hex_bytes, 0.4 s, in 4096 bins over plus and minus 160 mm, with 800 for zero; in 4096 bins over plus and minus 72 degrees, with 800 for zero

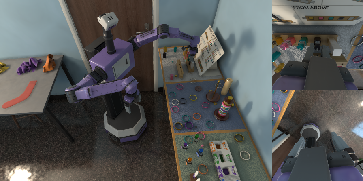R -99 949 670, 0 100 0, -59 0 -81, 94. L 419 1168 1327, 0 100 0, -16 0 -99, 29. Base. Camera 1263, -7 77 64, 100 9 0

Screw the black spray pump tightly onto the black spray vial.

8008008008008008000007FD8057F97FB7FC251B1E800800800
